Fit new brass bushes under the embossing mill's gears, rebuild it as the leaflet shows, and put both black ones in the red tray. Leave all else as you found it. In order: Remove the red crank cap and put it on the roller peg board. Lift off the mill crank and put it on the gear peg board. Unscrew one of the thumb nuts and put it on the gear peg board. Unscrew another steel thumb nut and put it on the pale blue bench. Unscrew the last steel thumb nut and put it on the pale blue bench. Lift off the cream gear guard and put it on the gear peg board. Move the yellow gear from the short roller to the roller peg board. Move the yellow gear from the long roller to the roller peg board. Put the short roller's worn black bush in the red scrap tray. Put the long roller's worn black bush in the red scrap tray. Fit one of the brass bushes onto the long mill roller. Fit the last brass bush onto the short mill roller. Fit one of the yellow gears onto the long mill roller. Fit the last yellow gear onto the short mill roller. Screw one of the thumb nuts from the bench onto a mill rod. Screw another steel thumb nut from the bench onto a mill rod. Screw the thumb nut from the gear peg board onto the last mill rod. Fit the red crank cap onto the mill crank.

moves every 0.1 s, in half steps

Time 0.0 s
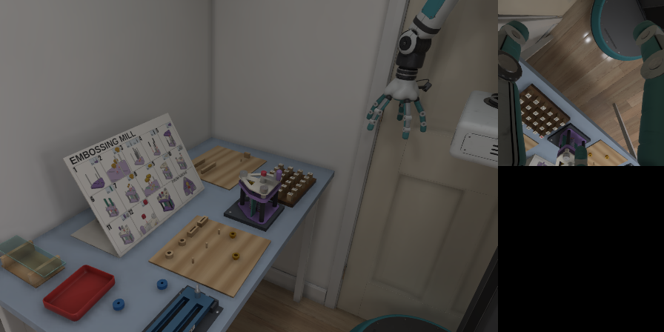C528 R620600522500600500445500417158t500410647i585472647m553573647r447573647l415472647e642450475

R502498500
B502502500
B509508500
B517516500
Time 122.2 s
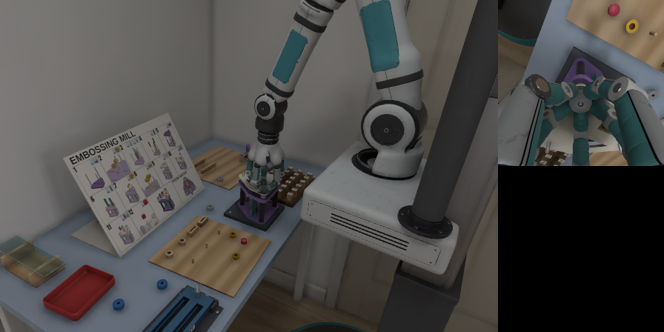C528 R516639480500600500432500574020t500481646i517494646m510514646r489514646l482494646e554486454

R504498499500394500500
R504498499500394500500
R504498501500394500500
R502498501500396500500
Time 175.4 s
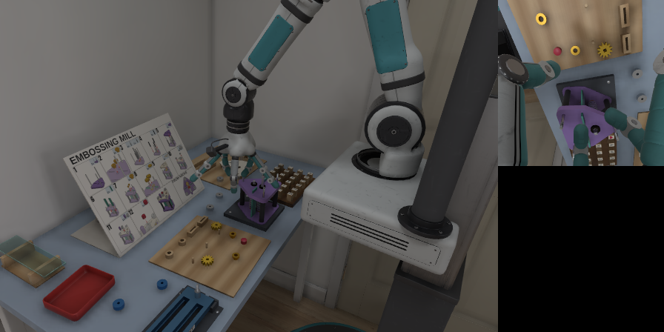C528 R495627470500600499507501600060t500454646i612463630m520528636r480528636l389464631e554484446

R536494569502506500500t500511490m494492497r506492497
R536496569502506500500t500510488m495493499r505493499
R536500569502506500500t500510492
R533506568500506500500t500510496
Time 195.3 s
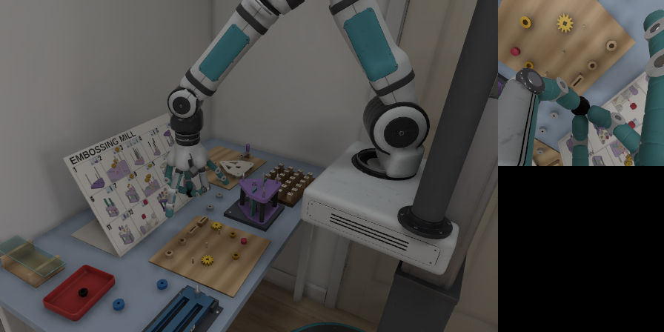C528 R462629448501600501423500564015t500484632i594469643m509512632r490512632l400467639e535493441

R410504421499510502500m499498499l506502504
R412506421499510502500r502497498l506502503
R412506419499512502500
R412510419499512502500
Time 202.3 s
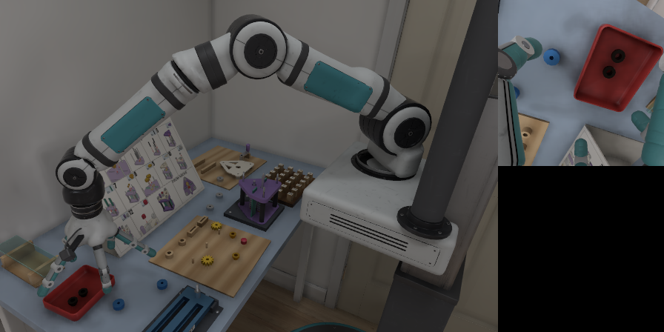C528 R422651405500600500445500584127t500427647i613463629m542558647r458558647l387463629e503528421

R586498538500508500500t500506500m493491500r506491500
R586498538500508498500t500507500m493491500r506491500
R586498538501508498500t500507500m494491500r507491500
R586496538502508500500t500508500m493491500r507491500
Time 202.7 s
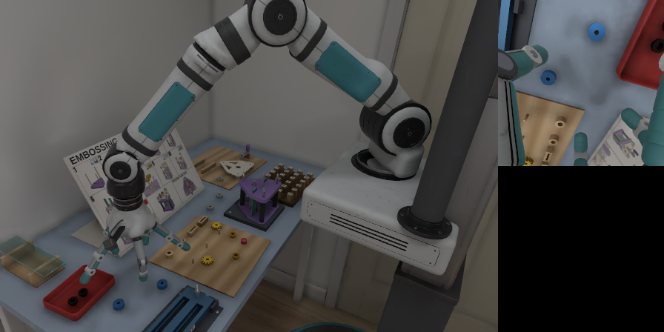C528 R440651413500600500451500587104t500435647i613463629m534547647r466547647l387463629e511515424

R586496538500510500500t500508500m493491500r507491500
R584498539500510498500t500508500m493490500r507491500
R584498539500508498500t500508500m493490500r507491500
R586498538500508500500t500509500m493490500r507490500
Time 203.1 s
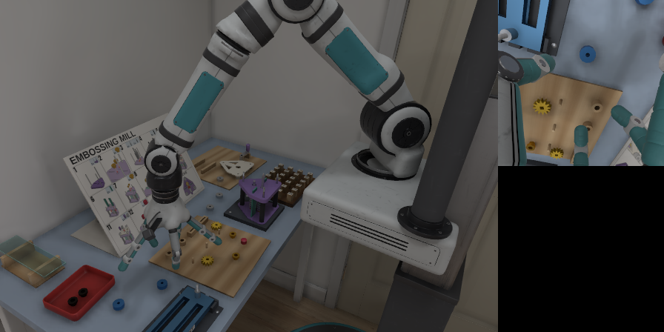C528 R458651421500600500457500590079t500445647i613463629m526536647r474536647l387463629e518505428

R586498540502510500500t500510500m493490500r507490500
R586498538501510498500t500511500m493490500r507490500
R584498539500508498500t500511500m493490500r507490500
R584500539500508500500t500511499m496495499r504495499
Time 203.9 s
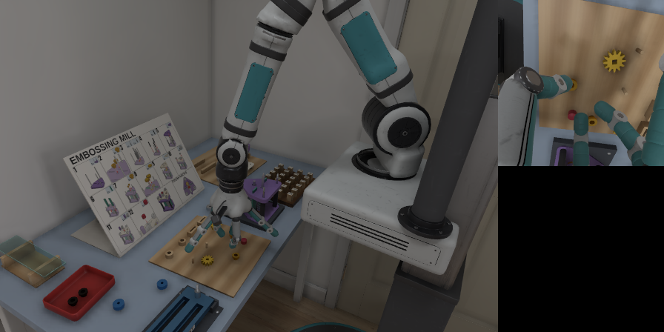C528 R493653437499600500468500595034t500473647i613463629m514519646r486520647l387463629e530495437

R528524514500502498500t500503498i494502505m497495498r504495497l504501503
R514518505t500503501i500499500m500500501r500499500l501500500
R505508503t500502500i501500499m501500500r500499500l499500499
Rt500504499i497501502m499498499r501498499l503501503
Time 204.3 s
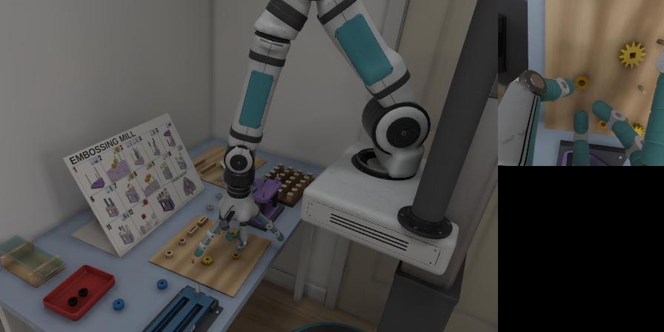C528 R497657439500600500468500595028t500475646i611464631m512517646r488517646l389464631e527498438

R502498500t500501500i501500499m501501500r499501500l498500499
Rt500501500i501500499m499500500r501500500l499500500
Rt500503499i498501502m498498499r502498499l502501502
Rt500500501i502499499m501502501r499502501l499500499
hold
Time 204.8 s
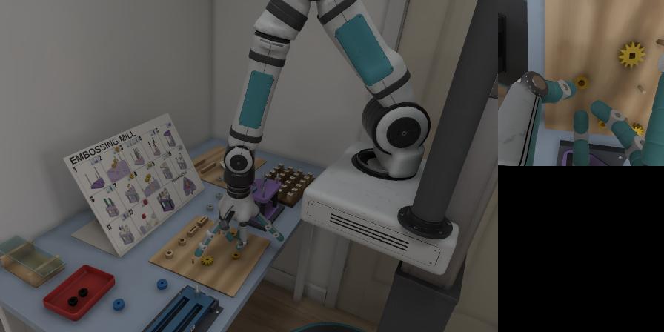C528 R497657439500600500468500595024t500479645i610464632m512516645r489516645l389464631e527498438

R500500502
hold
hold
hold
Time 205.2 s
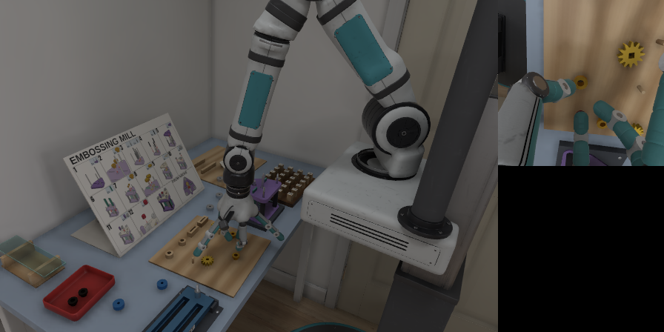C528 R497658439500600500468500595030t500477647i612463629m513519646r487519646l387464629e527498438

R504510499
R504524499
R504538499
R504546501
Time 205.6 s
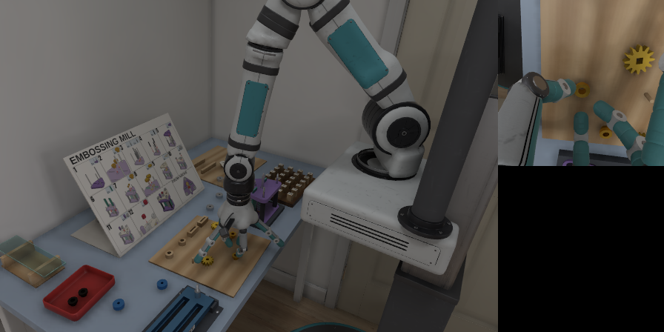C528 R497664439501600500468500595030t500477647i612463629m513519646r487519646l387464629e522502438

R502538501
R502522500
R502510500
hold
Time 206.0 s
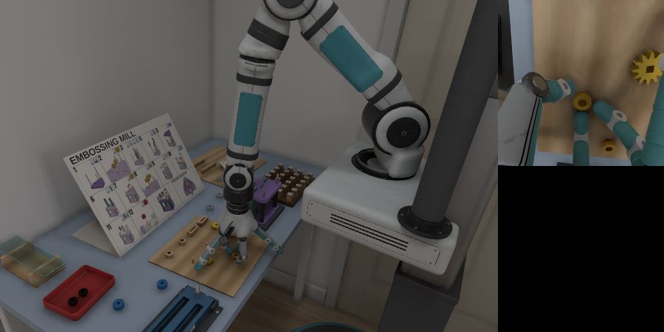C528 R497669439501600500468500595030t500477647i612463629m513519646r487519646l387464629e517506438

R502498501
Rt500502500m499499500r501499500
Rt500506500m497496500r503496500
hold
Rt500506500m497496500r503496500
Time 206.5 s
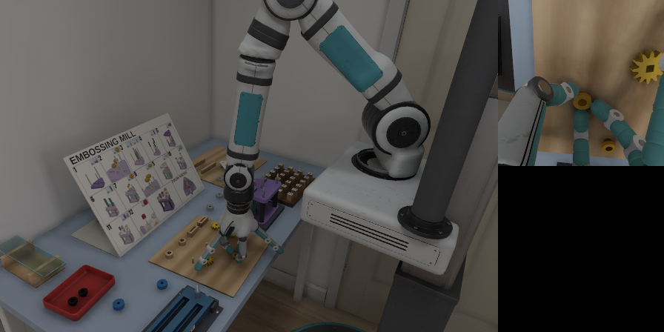C528 R497669439500600500468500595021t500482647i612463629m511516647r489515647l387464629e517506438

Rt500506500m497496500r503496500
Rt500506500m497496500r503496500
Rt500502498m499498499r501499499
Rt500505496i497501502m497496497r502496497l503501502
Rt500507495i494502505m497495496r503495496l506502505
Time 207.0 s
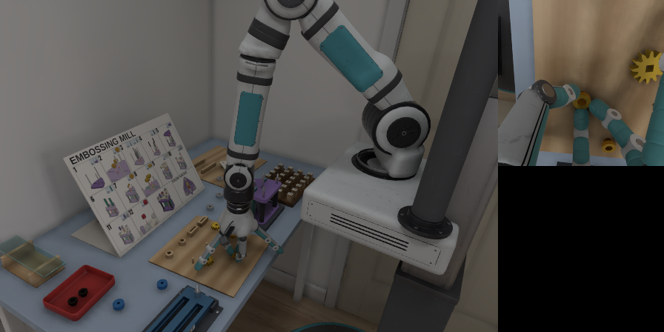C528 R497669439500600500468500595017t500484647i612463630m510514647r490514647l388464630e517506438

Rt500507497i494502505l506502505
Ri494502505r503496498l506502505
Ri494502505l506502505
Ri494502504l506502504
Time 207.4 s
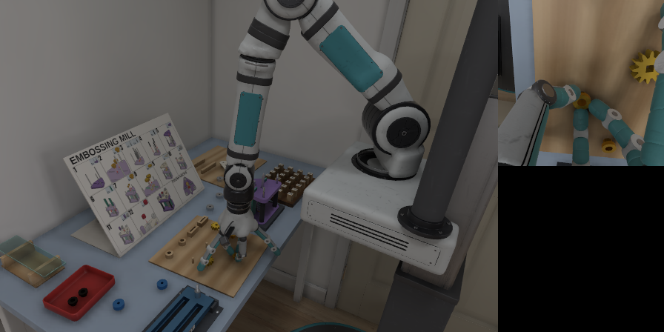C528 R497669439500600500468500595016t500485647i605466635m510514646r490513646l395466635e517506438

R502496500i494502504r504496498l506502504
R502486500i494502504l507502504
R502470501i495502504r504496497l506502504
R503446505500504500500i495502503r502497498l505501503
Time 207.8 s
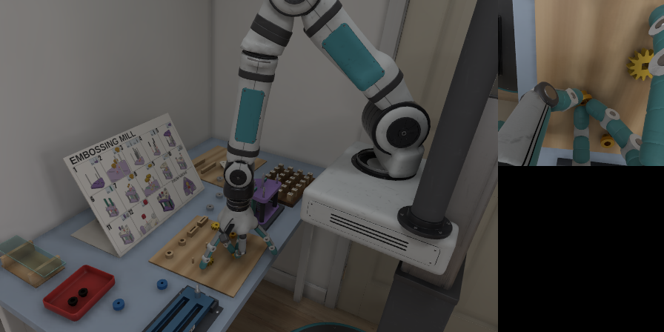C528 R497667439500600500468500595009t500490645i598468640m508511645r493511645l402468640e520504438

R505424511500510500500i496502502m499499500
R509416518500512500500t500497502i517495487m502503502r498502502l483494487
R508446515t500500502m500501502r500499502
R504480507t500501502m499499502r501499502
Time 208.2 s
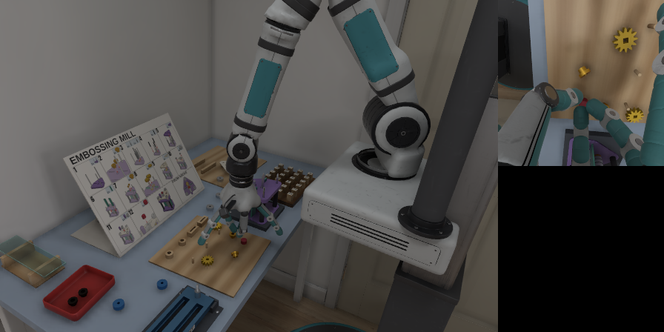C528 R498651442500600500475500597009t500490646i607465634m509511646r492511646l393465634e534493439

Rt500503501m498498501r502497501
R500500500t500504500m497497500r503496500
Rt500505500m497496500r504495500
R502498501500496500500t500495500m499500500r499501499
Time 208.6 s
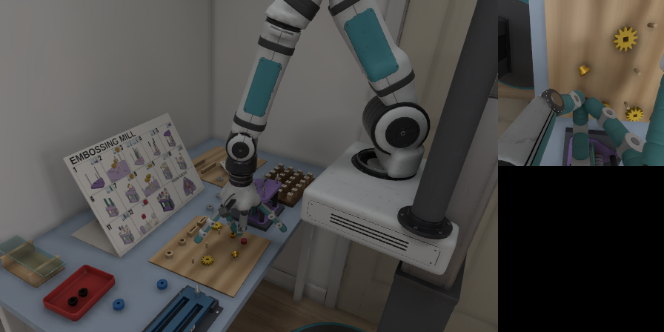C528 R498651442500600500475500597003t500493647i613464629m507509647r494508648l388463629e534493439

R503498497500482500500t500490500m502504499r497505499
R502498493500462500500t500487500m504507499r495508499
R501500489500434500500t500488500m506509500r494510500
R501502489500414500500t500489500m507510500r493510500
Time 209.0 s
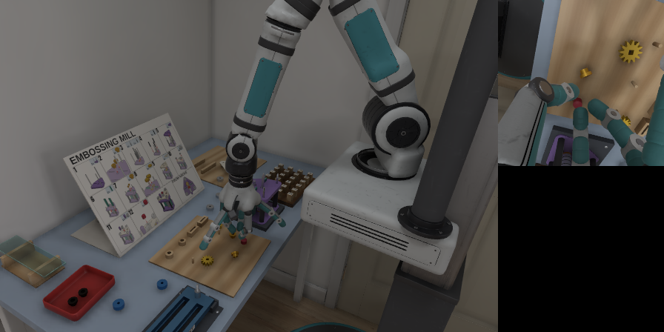C528 R498651440501600500447500585020t500481647i613464629m511514646r490514646l388463629e534493438

R501504489498406500500t500489500m507510500r493510500
R502506491498404500500t500489500m507510500r493510500
R502508493500404500500t500489500m507510500r493510500
R500508494500404500500t500491500m506508500r494508500
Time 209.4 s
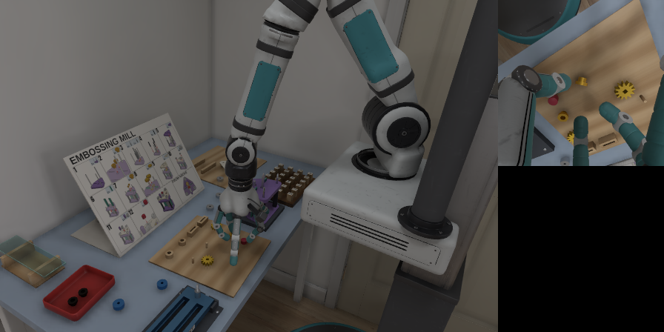C528 R498652438501600500407501538044t500469647i613464629m518524646r482524646l388463629e532494437

R501506496500404500500
R503508495498404500500
R503508497498404500500
R501508498500402502500
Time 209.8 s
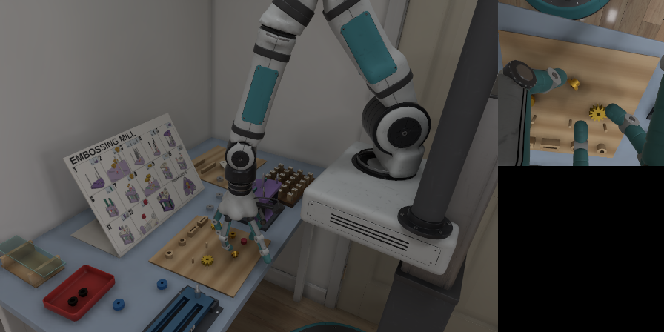C528 R498654437501600500406501466059t500462647i613464629m522531646r478530646l388463629e530495437

R501508498500402502500
R501510498500404500500
R502510500500404500500
R502510500500404500500
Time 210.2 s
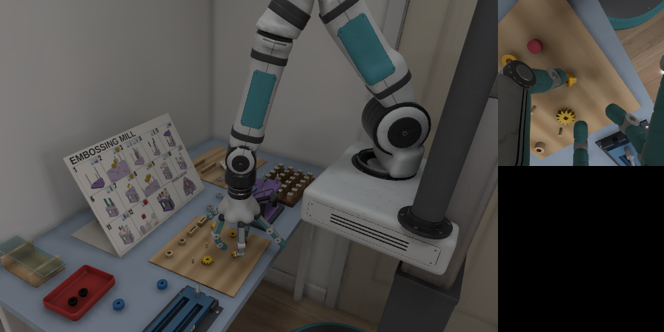C528 R498657437500600500462500408060t500462647i613464629m523531646r478530646l388463629e528497436

R502510500500406500500
R502512500500414500500
R502510500500434500500
R502506501500458500500
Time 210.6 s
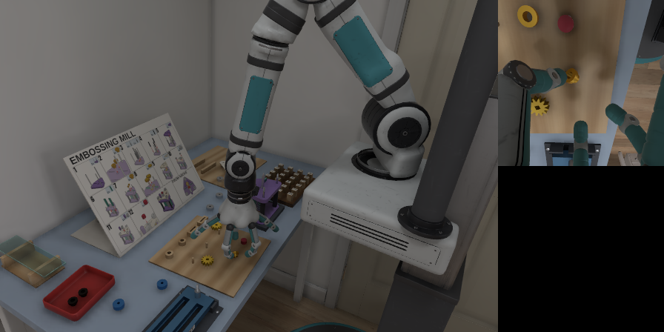C528 R498660436501600500519500402060t500462647i613464629m523531646r478530646l388463629e525499436

R502500501500482500500
hold
hold
R502506501
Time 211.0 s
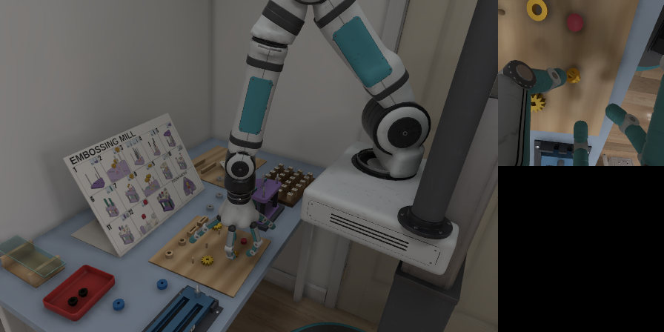C528 R498660436501600500531500405060t500462647i613464629m523531646r478530646l388463629e525499436

R502516501
R502526501500502500500
R502530501500504502500
R502524501
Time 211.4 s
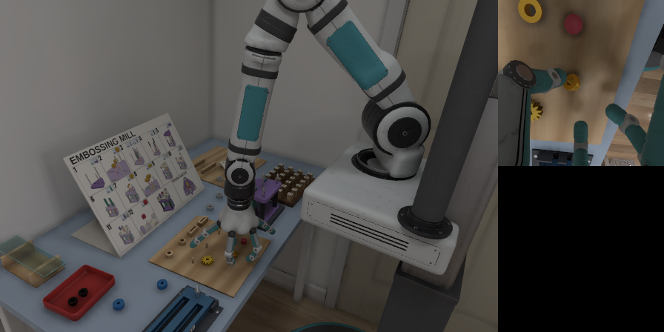C528 R498665437501600501530500404060t500462647i613464629m523531646r478530646l388463629e520503436

R502516500
R503506497
R503500495
R503498495
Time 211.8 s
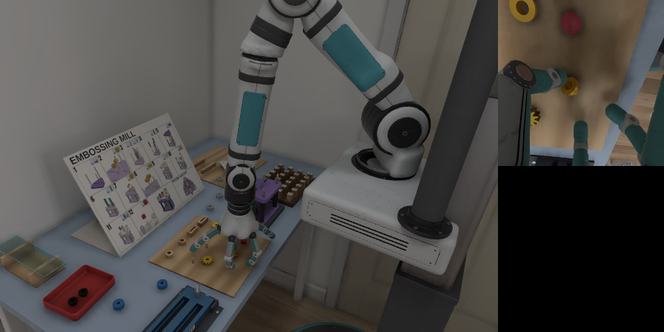C528 R498668436500600501529501404060t500462647i613464629m523531646r478530646l388463629e518505436

R505498497
R505498497
R503498495
R502498493
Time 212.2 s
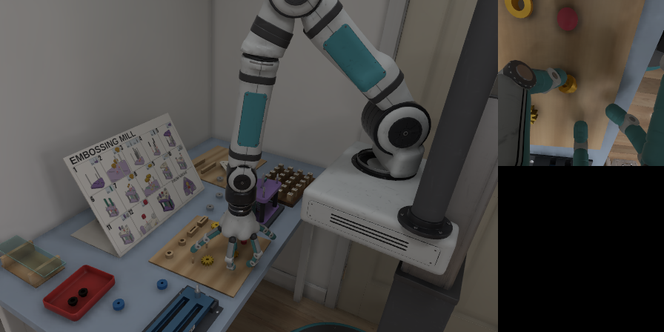C528 R498668435500600501529501404060t500462647i613464629m523531646r478530646l388463629e518505435

R503498495
R503498495
R503498495
R505498497
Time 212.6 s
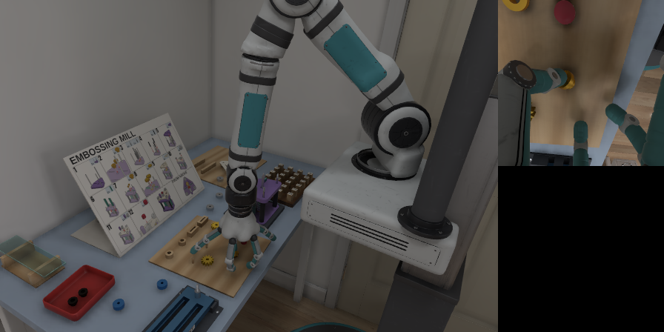C528 R498668434500600501529501404060t500462647i613464629m523531646r478530646l388463629e519505434

R505498497
R503496497
R503496497
R503498497
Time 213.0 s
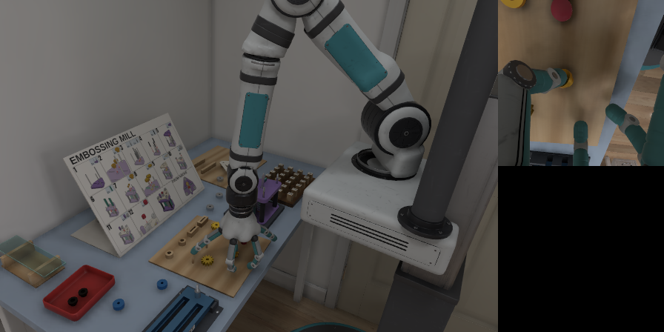C528 R499667433500600501529501404060t500462647i613464629m523531646r478530646l388463629e519505433

R503498497
R503498497
R503498497
R503498495
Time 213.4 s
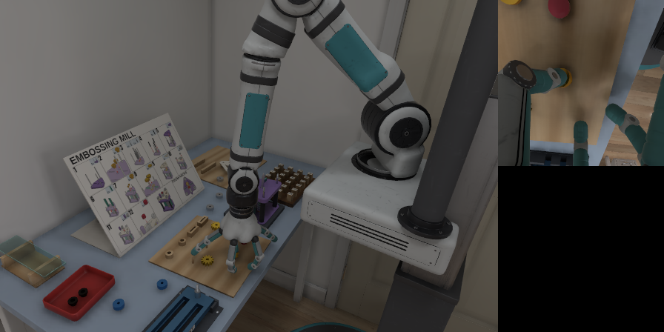C528 R499667432500600501529501404060t500462647i613464629m523531646r478530646l388463629e519505433

R503496495
R503496497
R503496497
R503496497
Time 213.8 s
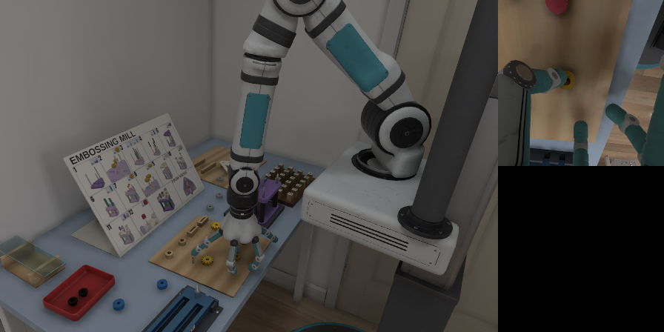C528 R499667431500600501529501404060t500462647i613464629m523531646r478530646l388463629e519504432

R503496497
R503496497
R503496497
R503494497
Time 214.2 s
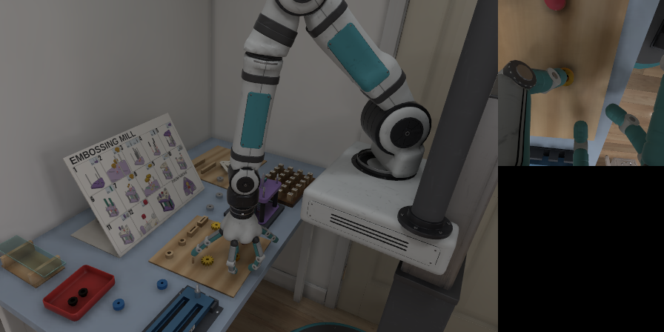C528 R499666430500600501529501404060t500462647i613464629m523531646r478530646l388463629e520504432

R504492499
R502486500
R502480500
R502476501
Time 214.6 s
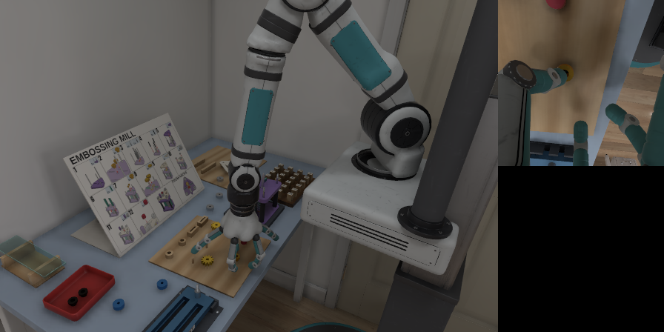C528 R499664430500600501529501404060t500462647i613464629m523531646r478530646l388463629e522502431

R502476501
R502474500
R502476500
R502486501
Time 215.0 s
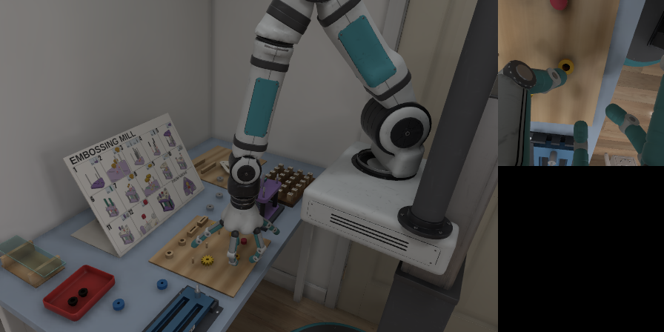C528 R500659430500600501529501404060t500462647i613464629m523531646r478530646l388463629e527498432

hold
hold
hold
R501496504498508500500t500504500m498498500r502498500
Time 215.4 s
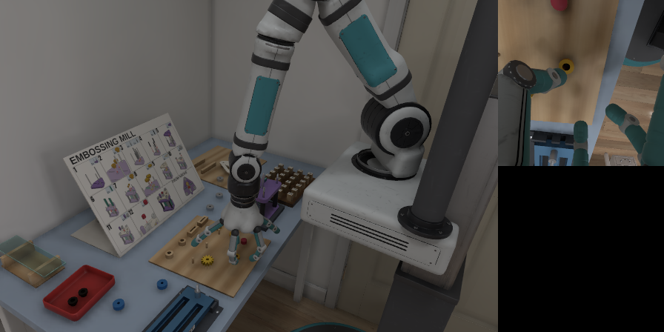C528 R500658430500600501529501404060t500462647i613464629m523531646r478530646l388463629e527497432

R499496511498522500500t500507500m496495500r504495500
R496498517500542500500t500510500m495493500r506492500
R496498524500560500500t500511500m494491500r507491500
R494498526500568500500t500505500m494492500r504495500
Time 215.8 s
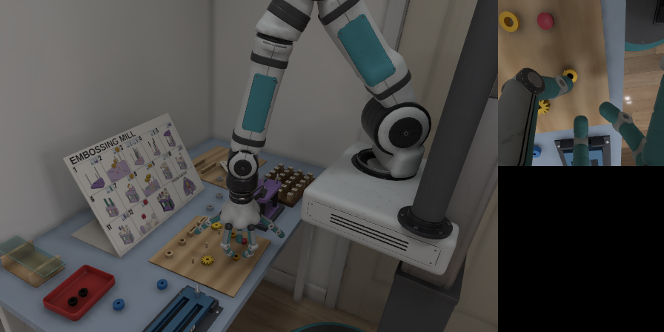C528 R498658434500600500493500400039t500474647i613464629m517523646r484522647l388463629e527497434

R494498524500566500500t500505500m497496500r503496500
R497498519500548500500t500501500m499500500r500499500
R497498513500530500500t500505498i498500502m499498499r502497499l501501502
R500498506500514500500t500501500i500499500m499499500r501499500l499500500
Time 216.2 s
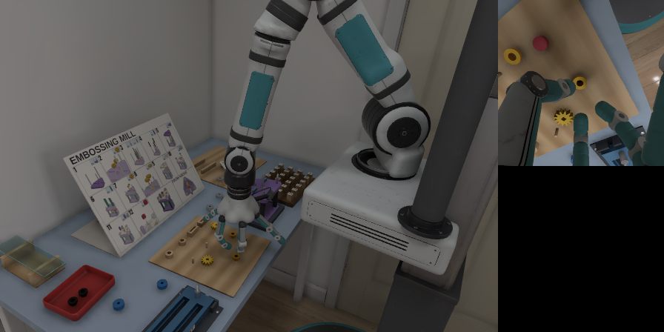C528 R497658438500600500461500408031t500478646i612464629m514520646r486520646l387463629e527498437

Rt500502500
Rt500504499i498501502m498497499r502497499l502501502
Rt500499500i500501500m499499500r500499500l501500500
R502502501l499500499
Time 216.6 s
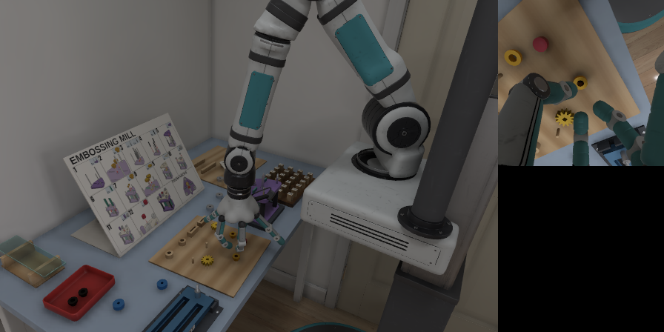C528 R497658438500600500461500408027t500480646i611464630m513518646r487518646l389464631e527498437

R502512501l497499497
R502522501i501499499
R502536501
R502546501
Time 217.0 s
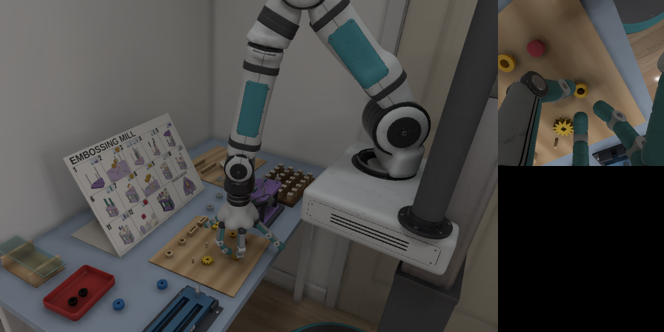C528 R497664438501600500461500408030t500477646i613463629m513519646r486518646l389464631e522501438

R502538500
R502524500
R502510501
hold
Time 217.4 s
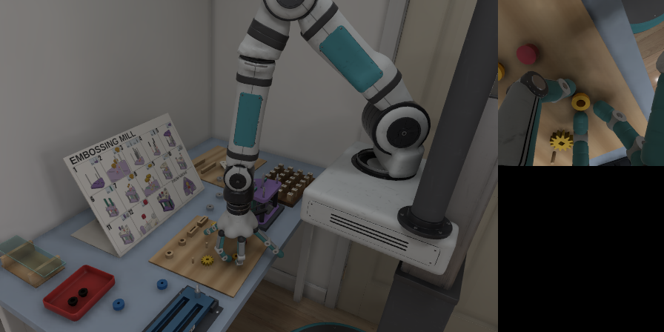C528 R497669438501600500461500408030t500477646i613463629m513519646r486518646l388464630e517507438

hold
Rt500501500m500499500r501499500l499499499
Rt500504500m498496500r503497500
Rt500504500
Rt500504500m497496500r503496500l499500499
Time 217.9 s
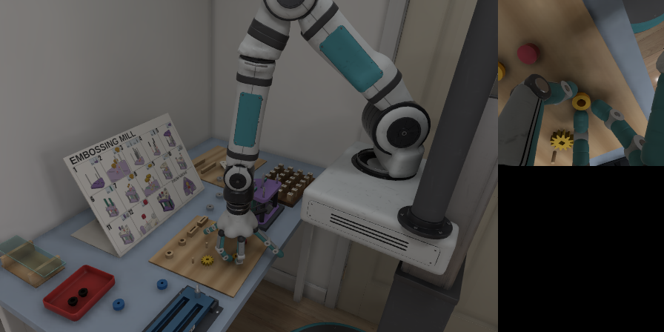C528 R497669438500600500461500408024t500480646i613463629m512516646r488516646l388463630e517507438

Rt500504500m497496500r503496500
Rt500504500m497496500r503496500
Rt500505500m497496500r503496500
Rt500502499i499500501m498498499r501498499
Rt500505497i496501503m497496497r503496497l501501501
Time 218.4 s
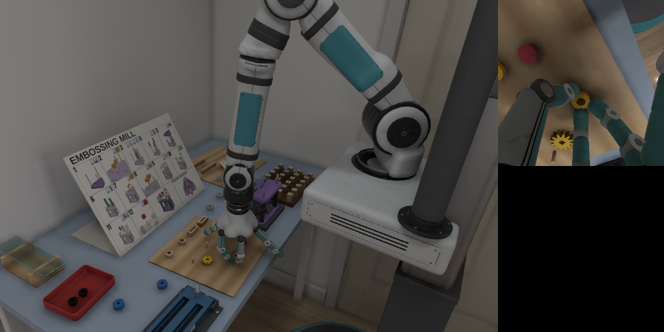C528 R497669438500600500461500408017t500483647i613463629m510513648r490513648l389464631e517506438

Rt500505496i494502505r503496496l504501504
Rt500507497i494502505m496495497r504494497l506502505
Ri494502505l505502504
Ri494502505r504495498l504501503
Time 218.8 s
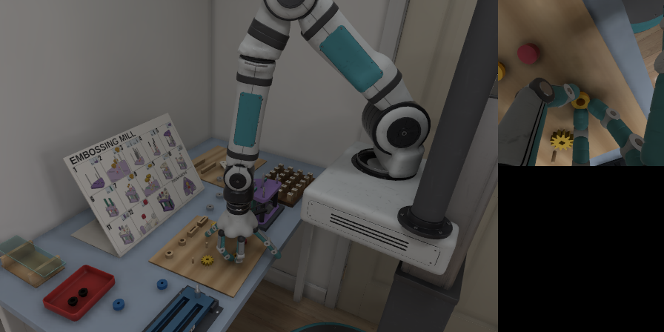C528 R497669438500600500461500408016t500484646i607465634m509513647r491513647l394466635e517506438

Ri494502505l505501503
Ri494502504l505501503
Rt500505498i497501502m497496498r503496498l502501502
Rt500502499i501500499m499499499r501499499l498500499
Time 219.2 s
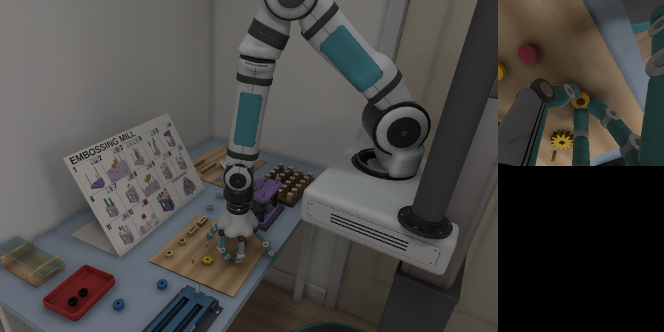C528 R497669438500600500461500408016t500484647i599467640m509513647r491513647l400467639e517506438

Rt500499500i504499497m500501500r499500500l497499498
Rr500501500
Rt500499500m501501500r499501500
hold
Rt500497500m502502500r498502500
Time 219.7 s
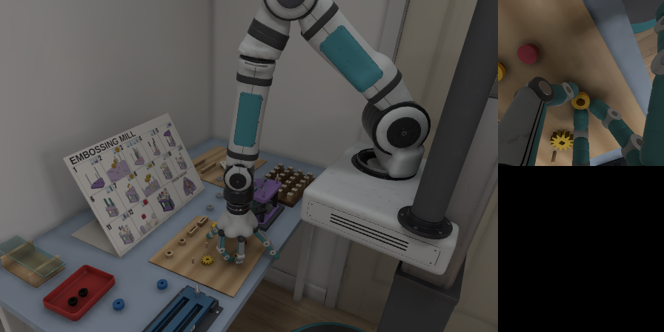C528 R497669438500600500461500408019t500482647i603466637m511514647r490514647l399467639e517507438

hold
Rt500499500i502499499
Ri506498496m500501500l493498495
Rt500501499i507498494r500500499
R502500500
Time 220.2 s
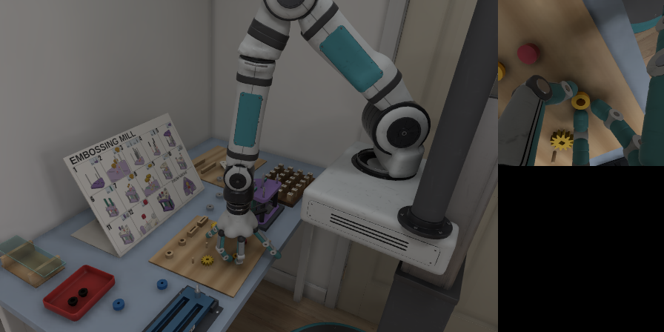C528 R497669438500600500461500408023t500480647i608465634m512516647r488516647l396466637e517507438

R502502500t500503500i505499495m498498500r502497500l491497492
Rt500505500m497495500r503496500
Rm497495500r503496500
Rt500501499m496495499r501499499
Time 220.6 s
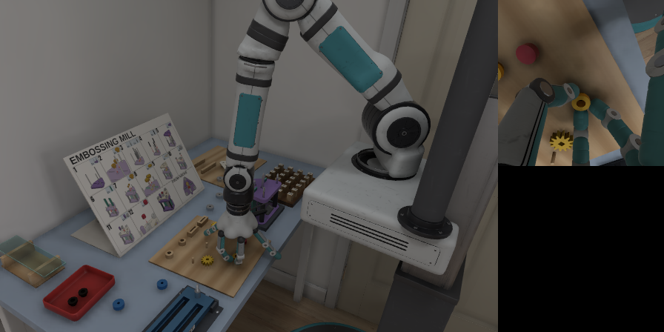C528 R497670438500600500461500408018t500483647i608465634m510514648r490514648l389464631e517507438

Rt500504498i504498496m497497498r503497498l499500499
Rt500507496i501499499m496496496r504495496l502501502
Rt500506497i499500501m498497497r503496498l504501504
Rt500505498i498501501l504501503
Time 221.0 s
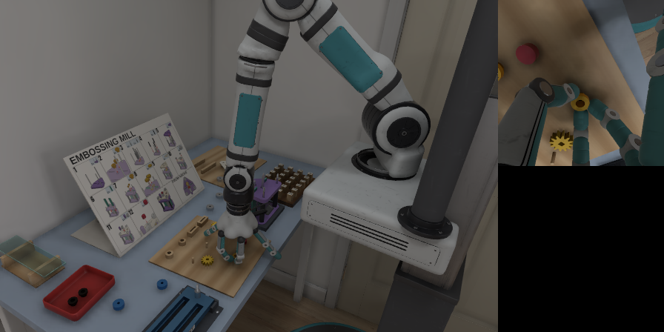C528 R497670438500600500461500408016t500483647i608465634m509513647r490513647l390464632e517507438

Ri499501501m499497498r502497498l503501503
Ri499500501r502496498l503501502
Ri496501503l504501503
Ri498500501
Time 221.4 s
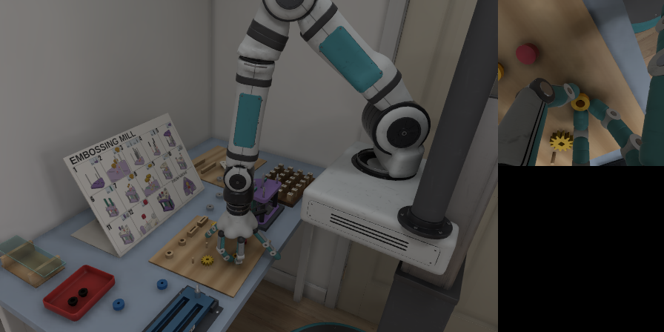C528 R497670438500600500461500408017t500483647i606465635m510513647r490513647l395466636e517507438

Rl503501502
R502496501i499501501
R502486501t500505497i496502503l502501502
R502470501l503501502
